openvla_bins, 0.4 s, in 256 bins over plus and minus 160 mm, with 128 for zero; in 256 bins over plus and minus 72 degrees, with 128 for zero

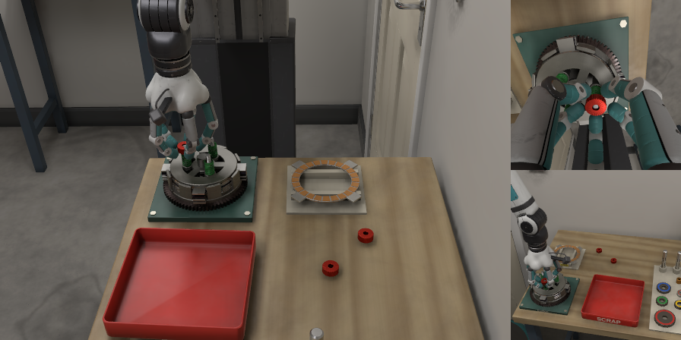R -126 -44 1095, 5 80 60, -42 -52 74, 30, tips 0 -23 146, 22 -8 147, 14 19 147, -14 18 147, -22 -7 146. Base. Camera 1562, -5 -80 -59

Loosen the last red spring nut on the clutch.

128 128 128 128 138 135 13 128 132 128 123 130 128 125 124 128 130 125 128 132 129 128 128 128 128
